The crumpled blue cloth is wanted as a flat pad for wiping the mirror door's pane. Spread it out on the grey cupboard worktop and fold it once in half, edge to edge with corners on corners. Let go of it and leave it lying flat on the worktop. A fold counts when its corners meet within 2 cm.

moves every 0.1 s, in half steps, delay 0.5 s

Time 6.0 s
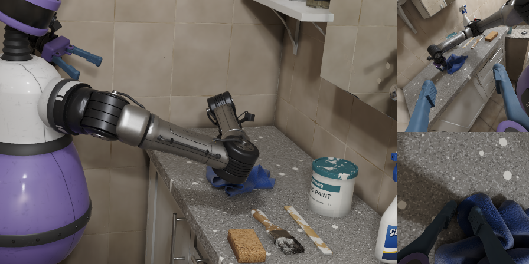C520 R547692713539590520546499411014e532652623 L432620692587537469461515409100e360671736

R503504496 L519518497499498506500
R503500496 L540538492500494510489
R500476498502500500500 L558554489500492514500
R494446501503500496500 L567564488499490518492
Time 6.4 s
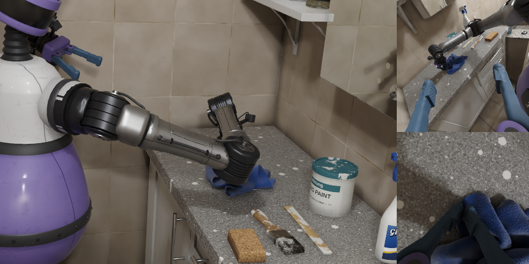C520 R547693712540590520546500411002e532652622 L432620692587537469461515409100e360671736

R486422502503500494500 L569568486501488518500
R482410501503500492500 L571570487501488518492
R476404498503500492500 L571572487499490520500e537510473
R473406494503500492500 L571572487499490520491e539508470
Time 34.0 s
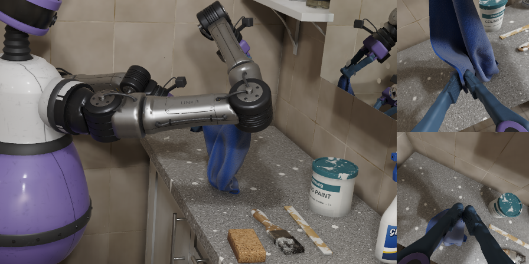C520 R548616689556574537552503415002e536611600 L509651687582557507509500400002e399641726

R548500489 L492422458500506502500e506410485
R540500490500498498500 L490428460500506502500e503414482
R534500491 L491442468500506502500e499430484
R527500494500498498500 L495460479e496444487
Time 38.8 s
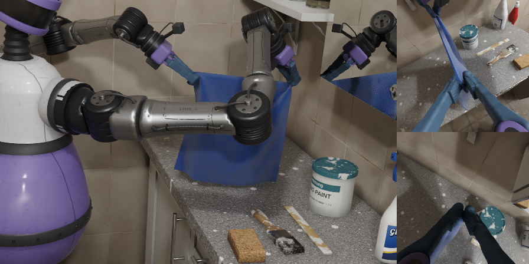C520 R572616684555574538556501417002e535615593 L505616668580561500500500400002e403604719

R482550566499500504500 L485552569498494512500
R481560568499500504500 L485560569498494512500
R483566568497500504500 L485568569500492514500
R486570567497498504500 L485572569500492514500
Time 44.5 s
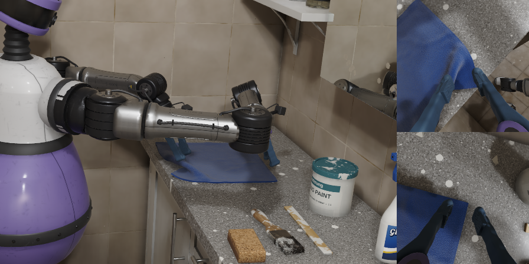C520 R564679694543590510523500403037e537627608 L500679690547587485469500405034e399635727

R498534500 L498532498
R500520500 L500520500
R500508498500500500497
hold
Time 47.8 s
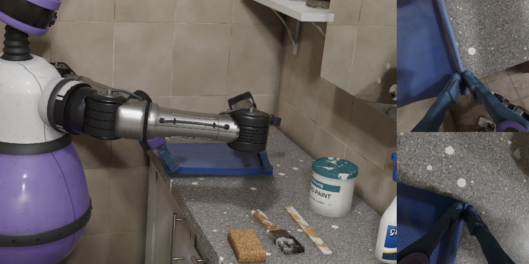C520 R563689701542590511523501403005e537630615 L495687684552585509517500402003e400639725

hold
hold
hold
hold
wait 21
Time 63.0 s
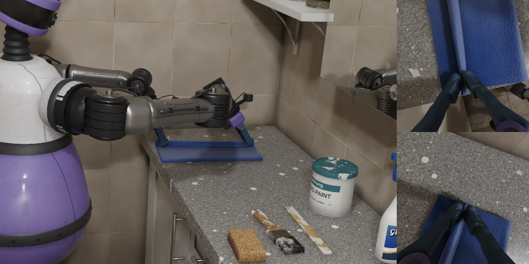C520 R553688755555581521535501406005e516633664 L484689741538592511528500404004e383638740

hold
hold
hold
hold
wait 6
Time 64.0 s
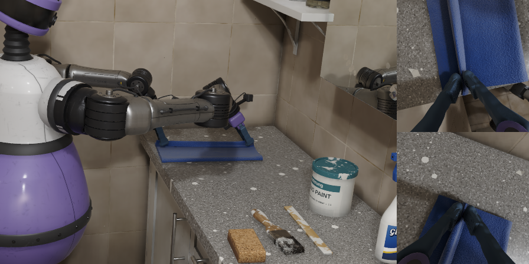C520 R553688755555581521535501406005e516633664 L484689741538592511528500404004e383638740

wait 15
R501504504 L497504506500500502500
R501506506 L496506510
R499506508 L497506508500500502500
R499506506500500500523 L497504508499500504524
R499504508 L497504508
R500502510 L496502510499500504500
R496500515 L496500515
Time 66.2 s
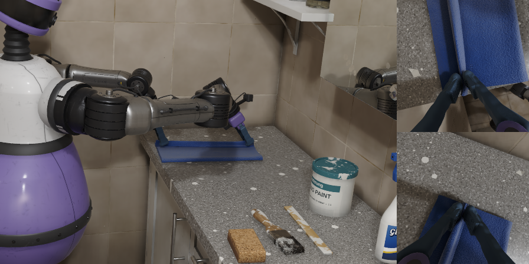C520 R553689755555581521535501406005e516634665 L484690742537592510527500404004e383638740

R493500519 L497498520500500502500
R494500523 L496500524500500502500
R494496523 L496496524500500502500
R490472515 L498472516
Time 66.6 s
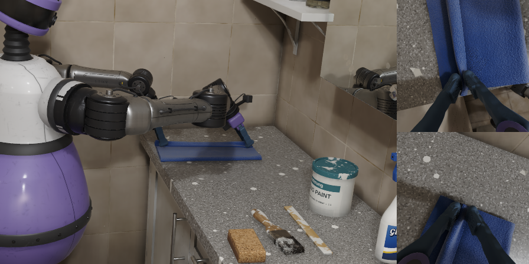C520 R553690757555581521535501406028e514634667 L483690744535593510527500404021e383638739

R485440504500500498516 L501442506500500500517
R479416491 L511418492
R474406482500500500533 L521410481500500500534
R475404478 L528410476
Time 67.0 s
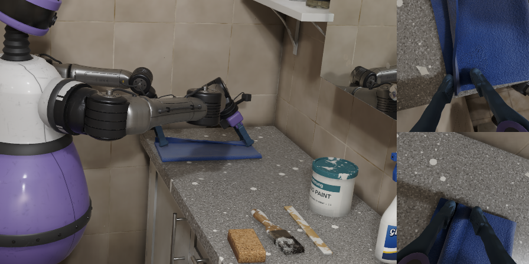C520 R551689762555581521535500406028e508634672 L482690749533594510527500404028e384637740

R475410478500500502509 L528416476500500498513
R479428480 L523430481
R486448486 L516450486
R493474493498502500500 L509474493
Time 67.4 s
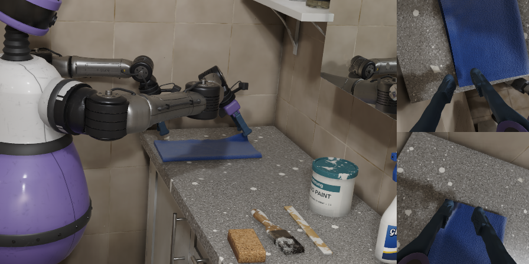C520 R548676761556581521535500406052e512626669 L483677749534594510527500404045e386629739

R498492498
hold
hold
R500500500
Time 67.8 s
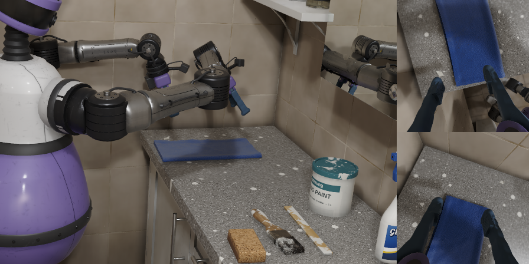C520 R543658757555581521535501406070e516618665 L489660744534593510527500404070e391620735

hold
hold
hold
hold
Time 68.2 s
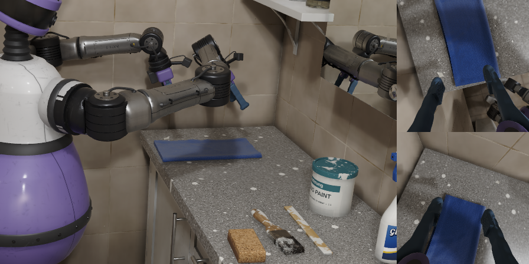C520 R542656756555581520534500406070e516618665 L490658743534593510527500404070e392620735

hold
hold
hold
hold
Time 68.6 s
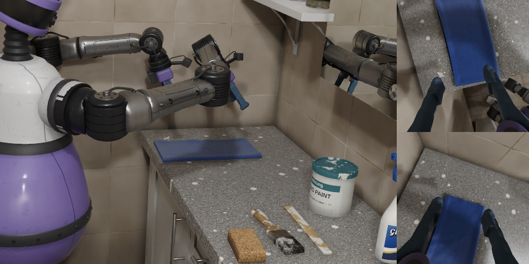C520 R542656756555581520534500406070e516618665 L489658744534593510527500404070e392620735

hold
hold
hold
hold
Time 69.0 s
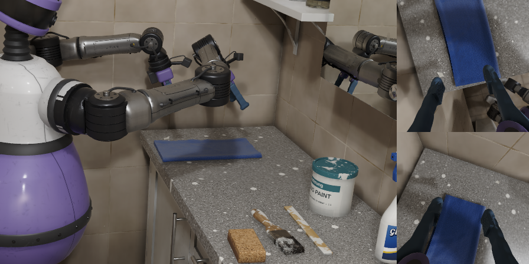C520 R542656756555581520534500406070e516618665 L489658743534593510527500404070e392620735

done
